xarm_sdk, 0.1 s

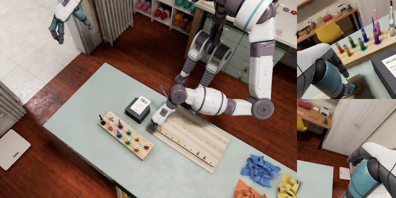R 750 -291 586, 0 0 -100, 98 -20 -1, 119, tips 21 -13 152, 30 130 154, 6 130 155. L 643 120 83, 8 -11 -99, -98 -17 -6, 8, tips 22 -38 153, 24 -78 155, 9 -55 93. Base. Camera 1027 415 1242, -35 -33 -87, -70 72 1
right.set_servo_cartesian([749.8, -291.5, 586.1, -179.7, -0.1, 78.4])
right.set_gripper_position(850)
right.move_thumb(21.4, -13.5, 151.9)
right.move_index(29.9, 129.6, 153.6)
right.move_middle(5.8, 130.3, 154.5)
left.set_servo_cartesian([642.9, 119.8, 83.4, -176.4, -7.0, -80.5])
left.set_gripper_position(59)
left.move_thumb(21.6, -37.9, 153.5)
left.move_index(23.7, -78.5, 155.2)
left.move_middle(8.8, -54.5, 92.8)
base.move(0.0, 0.0, 0.0)

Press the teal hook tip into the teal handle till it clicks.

right.set_servo_cartesian([749.9, -291.5, 586.0, -179.7, -0.1, 78.4])
right.move_thumb(21.3, -13.4, 152.0)
right.move_middle(5.7, 130.2, 154.5)
left.set_servo_cartesian([642.9, 119.6, 55.4, -176.4, -7.5, -80.5])
left.move_thumb(21.7, -37.9, 153.5)
left.move_index(23.5, -78.0, 155.0)
left.move_middle(8.8, -54.5, 93.2)
